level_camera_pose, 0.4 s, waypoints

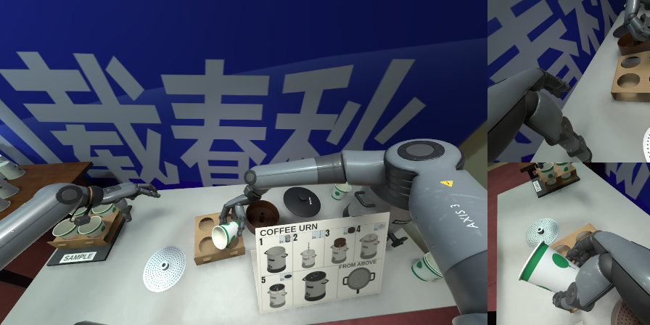R -43 560 282, -12 70 -71, -80 35 48, 49, tips 17 12 124, 26 78 125, 6 77 125, -13 40 64. L -372 512 347, 19 98 9, -57 19 -80, 96, tips 17 12 122, 29 -104 124, 6 -105 125, -13 -40 67. Base. Camera 709, 0 66 75, 100 0 0
R489640321488570429420535548049t500500500i500500500m500500500r500500500 L407628337519598509443519420096t500500500i500500500m500500500r500500500 B500500500

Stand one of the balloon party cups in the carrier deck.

R474639331464556425430537561046t500502500i500499500m500499500r500500501 L417615343537592512430536439096t500499500m500501500
